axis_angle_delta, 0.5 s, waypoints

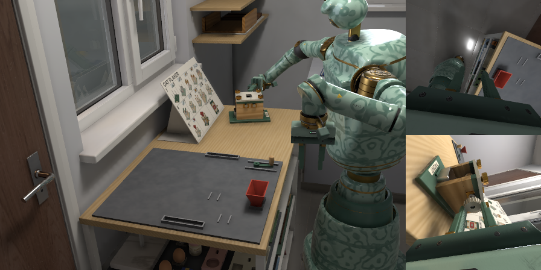R 422 -465 85, 39 92 0, 0 0 100, 33. L 322 459 209, -1 0 -100, 99 -17 -1, 38. Base. Camera 554 1443 772, 5 -90 -43, -100 -4 -5

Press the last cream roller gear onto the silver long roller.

right position: 0.0 1.3 0.0; gripper: 2.3
left position: 0.0 0.0 0.0
base: 0.0 0.0 0.0
